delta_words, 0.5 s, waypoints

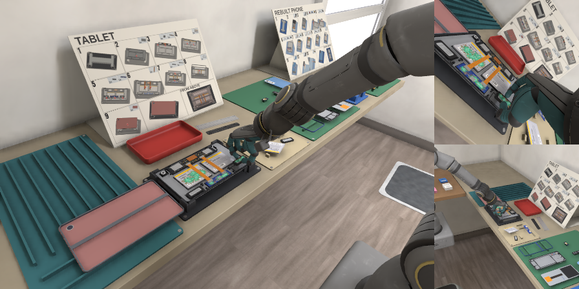R 73 415 535, 0 100 0, -69 0 72, 5, tips 14 27 90, 15 51 92, 5 38 54. Base. Camera 1303, 2 57 82, 100 -4 0

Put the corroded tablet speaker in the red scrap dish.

R left 156 up 6 away 85 cw 33 close 5t501510495i502489494m500500500 B500500500
